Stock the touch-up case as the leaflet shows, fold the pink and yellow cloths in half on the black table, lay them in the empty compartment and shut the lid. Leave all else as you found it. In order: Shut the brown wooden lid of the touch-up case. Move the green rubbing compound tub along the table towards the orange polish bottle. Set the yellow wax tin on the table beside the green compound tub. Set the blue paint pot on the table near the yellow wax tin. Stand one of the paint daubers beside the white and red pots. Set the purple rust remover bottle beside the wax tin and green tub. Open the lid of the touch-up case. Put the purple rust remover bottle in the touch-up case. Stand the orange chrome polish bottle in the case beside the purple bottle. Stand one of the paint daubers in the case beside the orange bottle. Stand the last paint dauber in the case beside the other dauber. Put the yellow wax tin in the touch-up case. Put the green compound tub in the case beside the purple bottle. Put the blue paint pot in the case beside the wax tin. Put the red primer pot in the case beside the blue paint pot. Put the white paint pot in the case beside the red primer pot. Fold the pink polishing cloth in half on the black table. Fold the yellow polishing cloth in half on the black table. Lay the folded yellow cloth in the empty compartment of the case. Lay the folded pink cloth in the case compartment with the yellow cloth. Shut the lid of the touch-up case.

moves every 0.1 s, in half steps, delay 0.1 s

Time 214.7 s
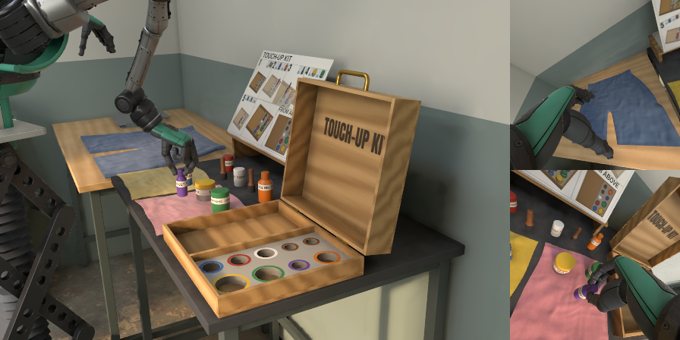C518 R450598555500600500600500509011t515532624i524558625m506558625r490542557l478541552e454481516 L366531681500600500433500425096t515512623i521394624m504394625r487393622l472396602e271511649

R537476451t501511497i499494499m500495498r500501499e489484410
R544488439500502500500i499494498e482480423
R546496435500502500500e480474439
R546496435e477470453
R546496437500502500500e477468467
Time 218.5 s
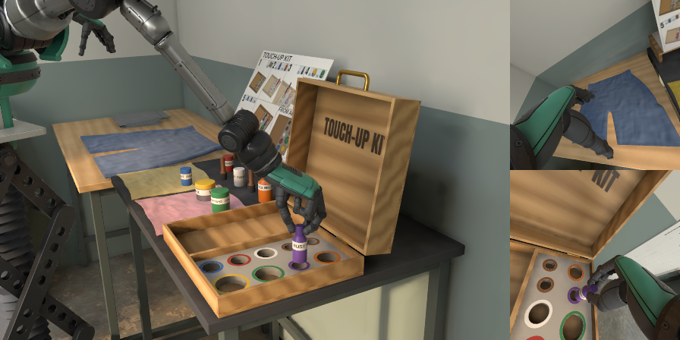C518 R518600465500600500600500501010t515532624i524557626m506559625r490543556l478542551e439488464 L366531681500600500433500425096t515512623i521394624m504394625r487393622l472396602e271511649

R496510504506500496500
R496508504504500496500
R498510502
R500510502
R500510500
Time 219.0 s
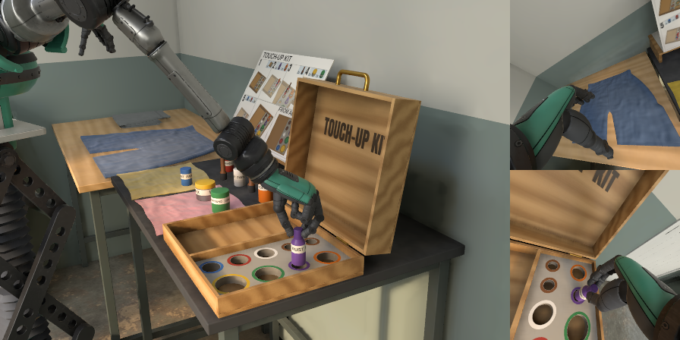C518 R517603467503600504600497501010t515532624i524557626m506559625r490543556l478542551e437492460 L366531681500600500433500425096t515512623i521394624m504394625r487393622l472396602e271511649

R500510500
R498510500
R498510500
R500510500
R500510500
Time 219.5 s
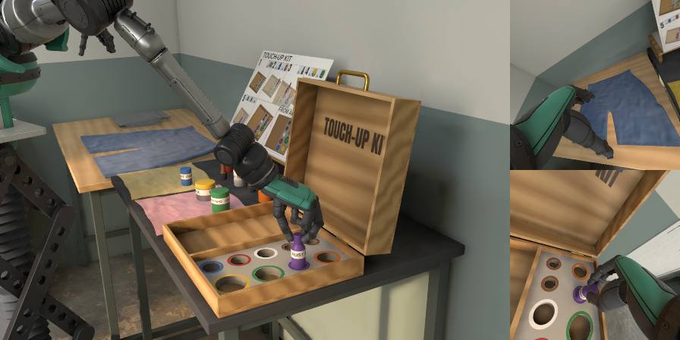C518 R517606467503600504600497501010t515532624i524557626m506559625r490543556l478542551e437494460 L366531681500600500433500425096t515512623i521394624m504394625r487393622l472396602e271511649

R500510498
R500510500
R500510500
R500508500
R500498500t500509498
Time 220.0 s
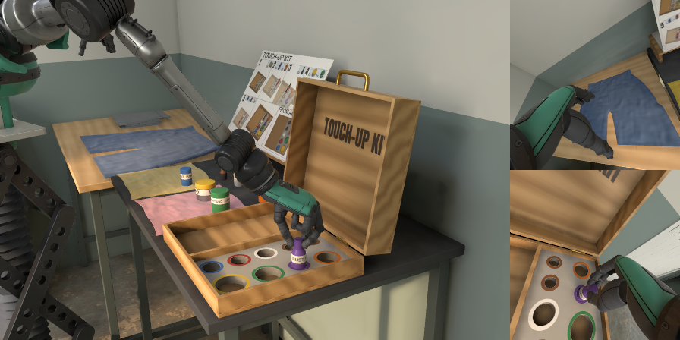C518 R518608467503600504600497501010t515533624i524557626m506559625r490543556l478542551e438497460 L366531681500600500433500425096t515512623i521394624m504394625r487393622l472396602e271511649

R498498500
R500500500t500509497
hold
hold
hold
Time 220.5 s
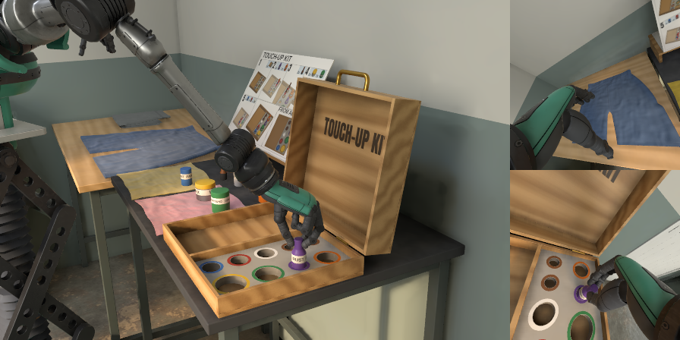C518 R517608467503600504600497501010t515533624i524557626m506559625r490543556l478542551e438496460 L366531681500600500433500425096t515512623i521394624m504394625r487393622l472396602e271511649

Rt500506498i499497499m500496498
Rt500502500i500499500m500499500
Rt500499500i500501500m500501500
Rt500499500i500502500m500502500
Rt500498500i500502500m500502500
Rt500498500i500503500m500502500
Rt500494500i500508500m500507500r500499502l500499501
Rt500491500i500512500m500510500r500500504l501498503
Rt500494500r500499503l501498506
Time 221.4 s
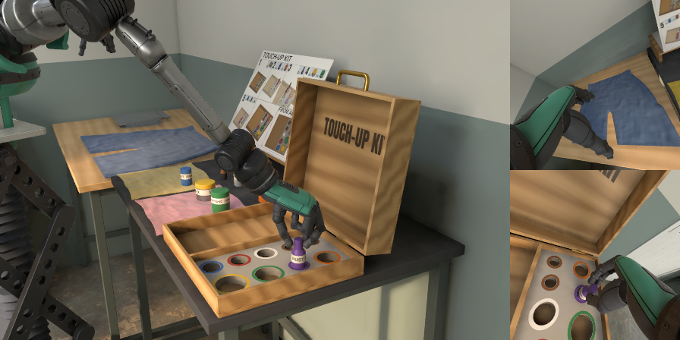C518 R517608467503600504600497501019t515528624i524562626m506563625r490542556l478542551e438496460 L366531681500600500433500425096t515512623i521394624m504394625r487393622l472396602e271511649

Rr500498506l500500504
Rl500500502
Rr500499505l500500502
Rr500500502
Rr500500502
